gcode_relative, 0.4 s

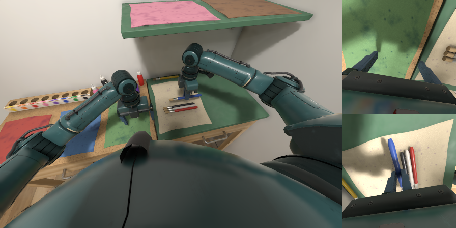R 482 -182 857, 3 -1 -100, -100 2 -4, 14. L 412 61 830, 0 0 -100, 0 -100 0, 110. Base. Head -13 54. Camera 100 -16 1269, 57 -13 -81, -22 -97 0

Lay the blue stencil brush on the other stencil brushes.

T1 G91 G1 X-19.8 Y25.9 Z-11.1 A0.2 B0.9 C0.5 S11.0
